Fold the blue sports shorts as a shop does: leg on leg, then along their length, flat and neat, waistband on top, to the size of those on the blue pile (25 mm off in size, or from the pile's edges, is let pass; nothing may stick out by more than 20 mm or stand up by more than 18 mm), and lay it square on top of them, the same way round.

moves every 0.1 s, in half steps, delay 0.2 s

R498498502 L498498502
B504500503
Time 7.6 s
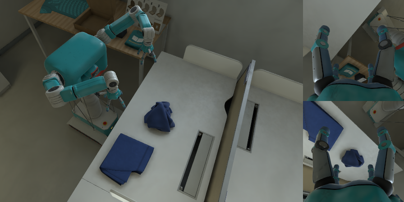C556 R461760421499600500549500587126t500427623i572500623m500572623r428500623e393720400 L510762521500600501451501413126t500573623i573500623m500427623r427500623e488720589

B514500511
R502498498 L502498498 B527501522
R506500498 B540501533
L504500500 B549502539
B555503544
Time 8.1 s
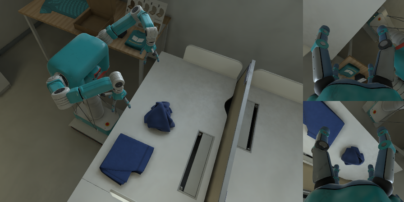C556 R476760420500600500544500590126t500427623i572500623m500572623r428500623e410720395 L519761523500600501456501410126t500573623i573500623m500427623r427500623e494720589

R502498502 B559505541
B559506536
B554507528
B546507517
R492494500 B536508504
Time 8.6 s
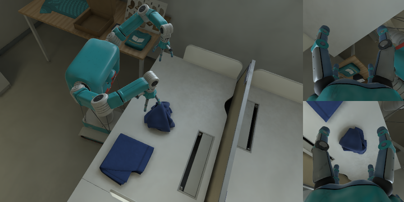C556 R523761426499600500525500597126t500427623i572500623m500572623r428500623e462720389 L544762535499600501475501403126t500573623i573500623m500427623r427500623e505720596

B523509493
B510510484
L492494500
hold
hold
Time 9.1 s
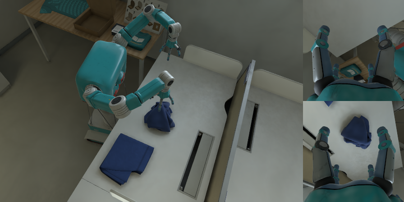C556 R533760425499600500524500597126t500427623i572500623m500572623r428500623e473720387 L553761535499600501476501403126t500573623i573500623m500427623r427500623e514720595

hold
hold
hold
hold
hold
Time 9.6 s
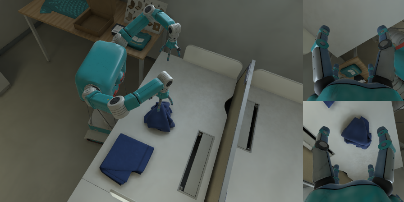C556 R533760425499600500524500597126t500427623i572500623m500572623r428500623e473720387 L553761535500600501476501403126t500573623i573500623m500427623r427500623e514720594

hold
B500500500
Ri505500498r495500498
Ri512500494r488500494
Ri517500491r483500491
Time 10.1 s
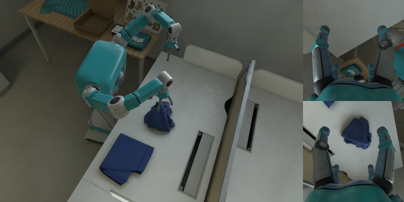C556 R533760425499600500524500597126t500427623i573500623m500572623r427500623e473720387 L552761535500600501476501403126t500573623i573500623m500427623r427500623e514720594

Ri512500493r488500493
Ri510500493r490500493
hold
Ri505500496r495500496
hold
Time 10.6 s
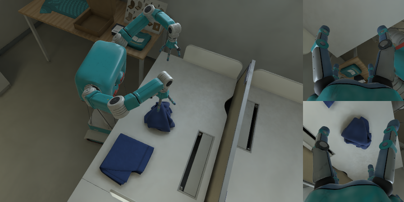C556 R533760425499600500524500597126t500427623i589500614m500572623r411500614e473720387 L553761535499600501476501403126t500573623i573500623m500427623r427500623e514720594

R500498502t500505500i505500496m500495500r495500496
R504500504500494500500t500512500m500488500
R510502509500488500500t500512500m500489500
R517504515500482500500t500510499m500490499
R523508517500478500500t500507500m500490500
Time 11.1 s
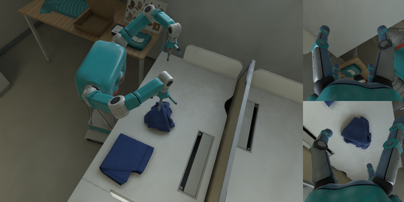C556 R534761426499600500520500598111t500438624i596500609m500562624r405500610e474721388 L553761535500600501476501403126t500573623i573500623m500427623r427500623e514720594

R527512522500474500500t500505500m500489500
R529514522500472498500t500505500m500488500
R529516522500472498500t500506500m500489500
R527520522500472500500t500507500m500489500
R527522522500472500500t500508500m500488500
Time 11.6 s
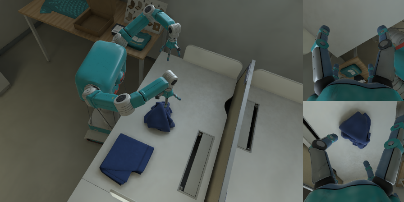C556 R541765431499600500498500600088t500447623i596500609m500548623r405500610e480723393 L553762535500600501476501403126t500573623i573500623m500427623r427500623e514720594

R527522522500470498500t500508500m500488500
R525524519500470498500t500507500m500488500
R525524519500472498500t500511500m500487500
R523526519500472500500t500512500m500494500
R523528519500472500500t500512500m500494500
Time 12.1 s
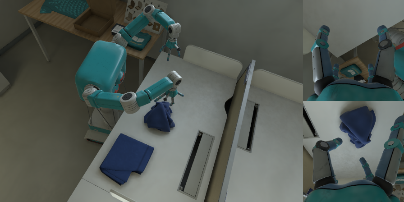C556 R549772437500600500470500595059t500459623i596500609m500531624r405500610e487728400 L553761535500600501476501403126t500573623i573500623m500427623r427500623e514720594

R523528517500472498500m500497499
R523530517500470498500t500509497i499500501m500484494r500500499
R521530517500470500500t500504500i500500499m500499500r499500499
R521532519500472500500t500507498i499500500m500491497r499500499
R519532517500472498500t500515494i497500502m500483491r501500500
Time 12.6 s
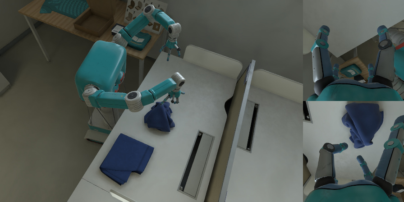C556 R557781442499600500443500582029t500475622i596500609m500517621r406500611e494736407 L553761535500600501476501403126t500573623i573500623m500427623r427500623e514720594

R519532515500472498500t500500501i502500498m500505502r497500497
R519534515500472500500i502500498m500511504r497500497
R517534517498470500500i502500498r497500497
R517536515498470498500i502500498r497500497
R517540515500472498500
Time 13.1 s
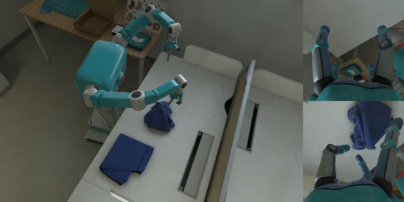C556 R562791447499600500422500563030t500477623i591500613m500521622r408500612e498743414 L553762535499600501476501403126t500573623i573500623m500427623r427500623e514720594

R515544515500472500500
R515546513500472500500
R515548513500470498500
R513550513500472500500
R511548511500474500500
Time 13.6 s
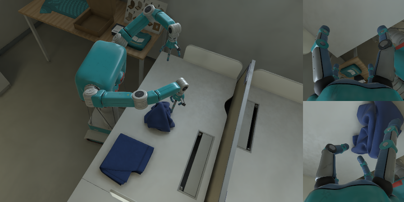C556 R567803450500600500409500542033t500476623i590500614m500523623r408500612e501749419 L553762535499600501476501403126t500573623i573500623m500427623r427500623e514720594

R510544509500476498500
R508532506500482498500
R504522504500488500500
R502508504
R500500502
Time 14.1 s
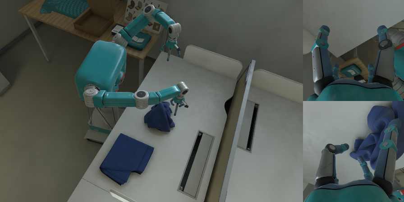C556 R570815453500600500402500521033t500476623i590500614m500523623r408500612e502758425 L553761535499600501476501403126t500573623i573500623m500427623r427500623e514720594

hold
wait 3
R498494500
hold
hold
hold
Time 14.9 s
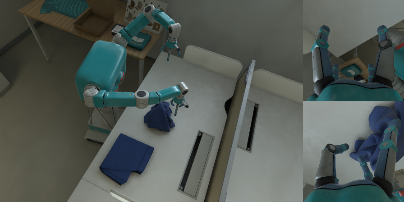C556 R570816453500600500402500520033t500476623i590500614m500523623r408500612e502759427 L553761535499600501476501403126t500573623i573500623m500427623r427500623e514720594

R498502500
R498510500
R498520500
R496526502
R496530502
R498534502500502500500
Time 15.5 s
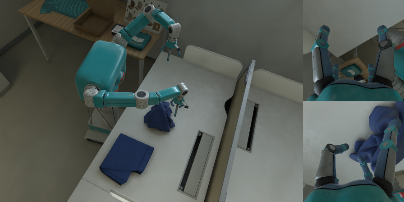C556 R570820453500600500402500520033t500476623i590500614m500523623r408500612e503761426 L553761535499600501476501403126t500573623i573500623m500427623r427500623e514720594

R498536502
R498534502
R496534502500502498500
R494534502
R494536500
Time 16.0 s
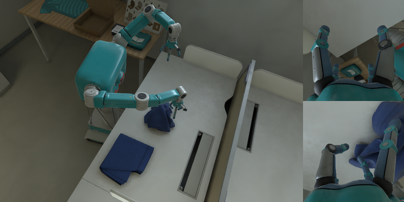C556 R570829453500600500402499521033t500476623i590500614m500523623r408500612e503766427 L553762535499600501476501403126t500573623i573500623m500427623r427500623e514720594

R492538502
R486528505
R480516505
R474508505
R470502506
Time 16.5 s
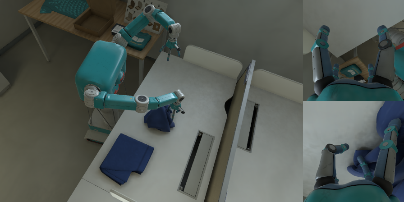C556 R568839454500600500402500521033t500476623i590500614m500523623r408500612e502771425 L553762535499600501476501403126t500573623i573500623m500427623r427500623e514720594

R472498506
R478496505
R488496503
hold
Ri504500496
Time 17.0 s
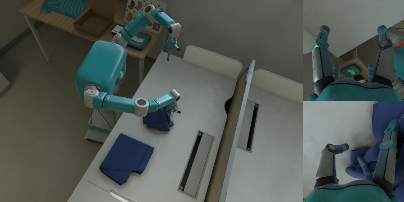C556 R561840455500600500402500521033t500476623i590500614m500523623r408500612e502768416 L553761535499600501476501403126t500573623i573500623m500427623r427500623e514720594

Ri505500496m500501501
Ri504500496
R496500502498500502500i503500497
R492504502496500502500i504500496m500501500
R492504502496500500500
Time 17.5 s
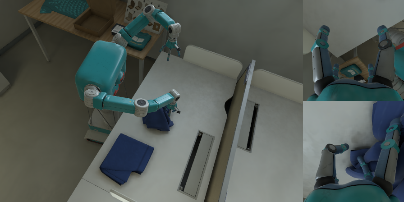C556 R561840455500600500402500521034t500476623i592500612m500524624r408500612e502769417 L553761535499600501476501403126t500573623i573500623m500427623r427500623e514720594

R494504502496500500500i504500497
R496504502
R496506502498500502500
R496506500
R498506500
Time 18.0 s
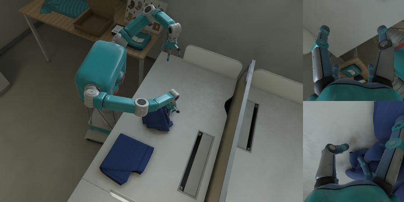C556 R559842455499600497402500521034t500476623i597500608m500524623r408500612e502769418 L553761535499600501476501403126t500573623i573500623m500427623r427500623e514720594

R498508500m500501500
R498498500
Ri499500500
hold
Ri499500500m500502501
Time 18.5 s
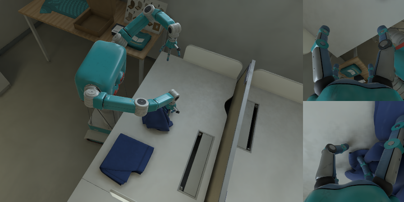C556 R559843455498600497402499521033t500476623i597500608m500523622r408500612e502770419 L553762535500600501476501403126t500573623i573500623m500427623r427500623e514720594

hold
Ri499500501
hold
Rt500503500i501500500m500500501r495500496
Rt500505500m500496501
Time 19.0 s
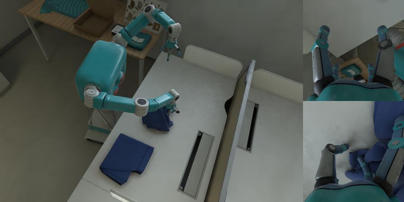C556 R559843455498600497402499521034t500476623i596500608m500523623r408500612e502770418 L553762535499600501476501403126t500573623i573500623m500427623r427500623e514720594

Rt500505500
Rt500505500m500495500
Rt500505500m500495500r499500499
Rt500505500m500495500
Rt500505500m500495500
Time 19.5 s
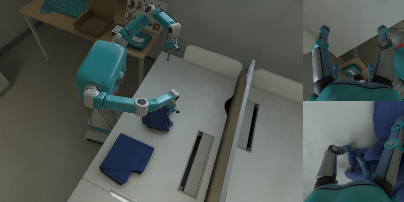C556 R559843456498600497402499521023t500483623i597500608m500519623r404500609e502770418 L553761535500600501476501403126t500573623i573500623m500427623r427500623e514720594

Rt500505500m500495500
R500500500t500505500m500495500
R500502500t500506500m500495500
Rt500506500m500495500
Rt500506499m500496500
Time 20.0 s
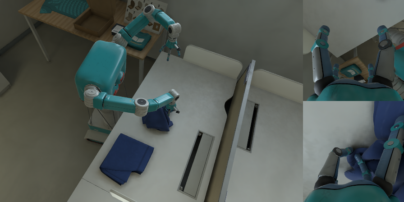C556 R559843455498600497402499521008t500490624i597500608m500512623r405500610e502770419 L553761535500600501476501403126t500573623i573500623m500427623r427500623e514720594

Rt500506499m500496500
Rt500506499m500501500
Rm500499500
Rt500512492i499500501m500483490r500500499
Rt500523481i496500503m500468475r502500501
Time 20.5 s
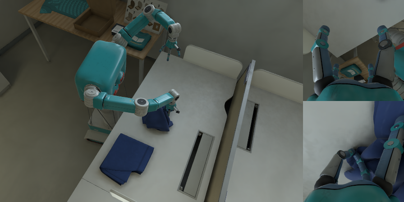C556 R559843455499600497402499521000t500496624i597500608m500510623r405500610e502770419 L553761535500600501476501403126t500573623i573500623m500427623r427500623e514720594

Rt500531470i494500505m500458457r504500503
R498502500m500460458r505500504
Ri495500504m500461460r503500503
R498502500i495500504m500462460r502500502
Ri495500504
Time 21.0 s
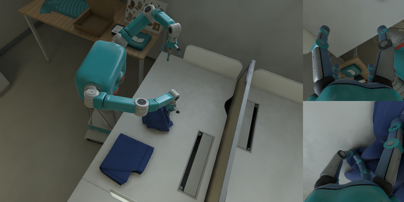C556 R559843455499600497402499521000t500496624i592500612m500507622r413500616e502770419 L553761535499600501476501403126t500573623i573500623m500427623r427500623e514720594

Ri494500504r502500501
hold
hold
R498502500i496500502
Ri495500503
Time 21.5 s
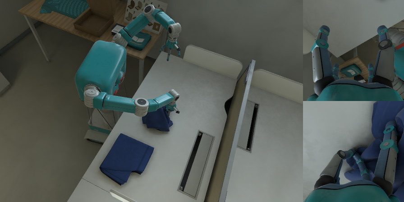C556 R559843455499600497402499521000t500496624i585500617m500507622r418500619e502770419 L553761535500600501476501403126t500573623i573500623m500427623r427500623e514720594

Ri495500503
Ri495500503
Ri497500502
Ri498500501
hold
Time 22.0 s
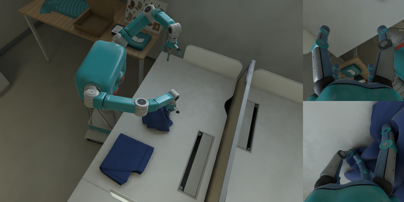C556 R559843455499600497402499521000t500496624i580500620m500507622r419500620e502770419 L553761535500600501476501403126t500573623i573500623m500427623r427500623e514720594

Ri499500500
hold
R498504500i498500501
Ri496500502
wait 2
R498502500
R500496500
R500486500
R502474500502500498500
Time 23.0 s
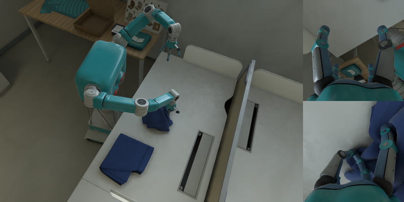C556 R559843455499600497402499521000t500496624i578500621m500506622r419500620e502770419 L553761535500600501476501403126t500573623i573500623m500427623r427500623e514720594

R502462500504500498500
R502456502504500498500i498500500
R502452502504500498500
R502450504
R500450504
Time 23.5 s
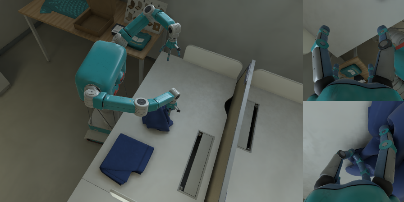C556 R560835456500600499402500521000t500496624i575500622m500506621r419500620e502765416 L553761535499600501476501403126t500573623i573500623m500427623r427500623e514720594

R502450504
R502452506
R502452506
R502452506
R502454506m500463461
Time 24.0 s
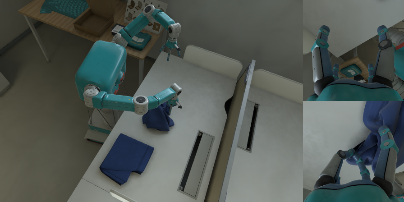C556 R561824457500600500402500521000t500496624i575500621m500506621r419500620e501759416 L553761535499600501476501403126t500573623i573500623m500427623r427500623e514720594

R500460506
R500468504
R500478502
R500488502
hold
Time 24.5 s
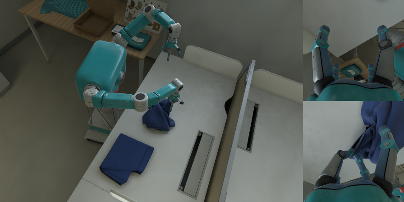C556 R561813458500600500402500521000t500496624i575500621m500505621r419500620e501754418 L553761535499600501476501403126t500573623i573500623m500427623r427500623e514720594

hold
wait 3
R498494500
R496486500500506498500
R496474502502510496500
R494458502504514496500
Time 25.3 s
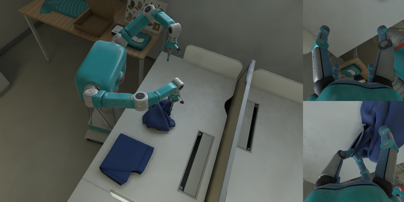C556 R562811458500600500402500522000t500496624i575500621m500505621r419500620e501753418 L553762535499600501476501403126t500573623i573500623m500427623r427500623e514720594

R492448502504518494500
R492440500504522494500
R492434502504526494500
R490432501504526492500
R490434501504526492500
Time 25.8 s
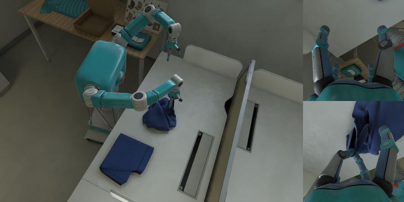C556 R560799458505600503408503539000t500496624i575500621m500505621r419500620e499745414 L553761535499600501476501403126t500573623i573500623m500427623r427500623e514720594

R490436501504526494500
R492436502504526494500
R492436502504526492500
R490438499504526492500
R490440499506526492500
